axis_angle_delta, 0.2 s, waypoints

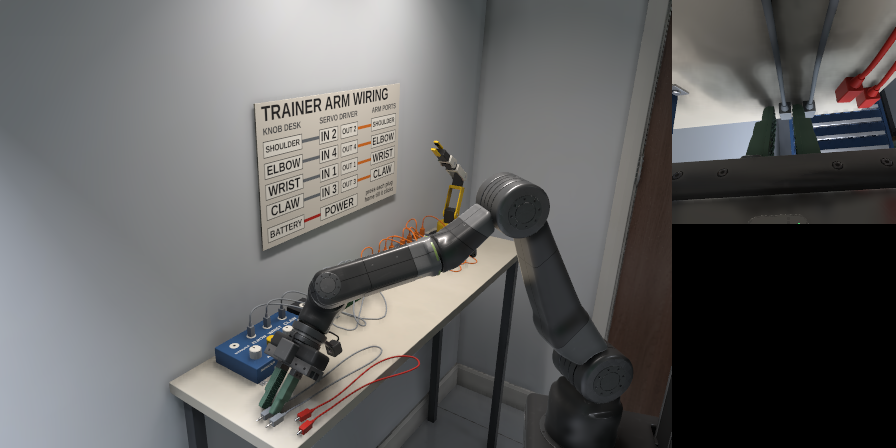R 622 381 838, 26 66 -71, -93 37 1, 17. Base. Camera 247 1079 1463, 32 -89 -34, -94 -33 -1

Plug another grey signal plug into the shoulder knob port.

position: 0.0 0.2 -0.1; rotation: 0.68 -0.73 0.03 0.1
base: 0.0 0.0 0.0
